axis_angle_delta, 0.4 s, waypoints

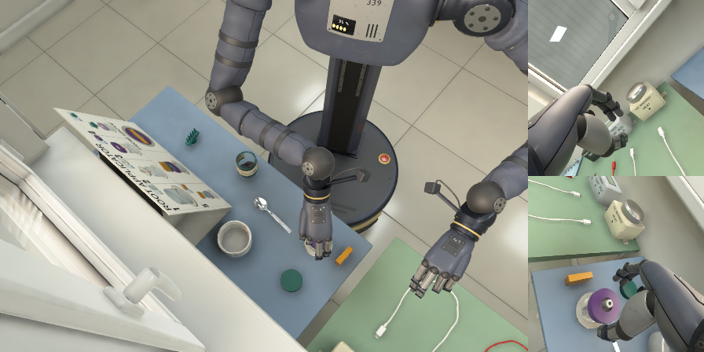R 483 42 86, 0 -1 -100, 95 31 0, 76, tips 15 1 124, 24 92 125, 6 92 125, -10 40 66, -22 39 59. L 548 279 173, 53 -5 -85, -76 41 -50, 26, tips 14 -26 124, 23 -67 125, 6 -67 125, -10 -40 66, -21 -39 60. Base. Camera 809 60 1144, -38 -17 -91, -31 95 -5

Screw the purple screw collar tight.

right position: -0.2 0.3 0.1; rotation: 0.00 0.01 1.00 49.1; gripper: 7.7; thumb: 0.0 0.0 0.0; index: 0.0 0.0 0.0; middle: 0.0 0.0 0.0; ring: 0.0 0.1 0.0; little: 0.0 0.0 0.0
left position: 0.0 0.0 0.0; gripper: 2.6; thumb: 0.0 0.0 0.0; index: 0.0 0.0 0.0; ring: 0.0 0.0 -0.1; little: 0.0 0.0 0.0
base: 0.0 0.0 0.0
